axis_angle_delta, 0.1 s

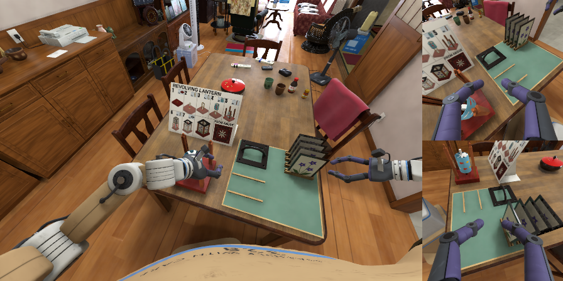R 316 -514 969, 52 56 -64, 73 -68 0, 32, tips 0 -24 146, 0 24 146. L 389 -75 1001, 42 -65 -63, -87 -48 -7, 31, tips 0 24 146, 0 -24 146. Base. Head -9 51. Camera 90 -13 1505, 62 -10 -78, -16 -99 0

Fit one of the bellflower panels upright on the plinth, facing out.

right position: 0.0 0.0 0.0; gripper: 3.2; thumb: 0.0 0.1 0.0; index: 0.0 0.0 0.0
left position: 0.0 0.0 0.0; rotation: 0.75 0.15 0.64 0.1; gripper: 3.1; index: 0.0 0.0 0.0
base: -1.8 -3.5 3.7
head: -0.1 0.1
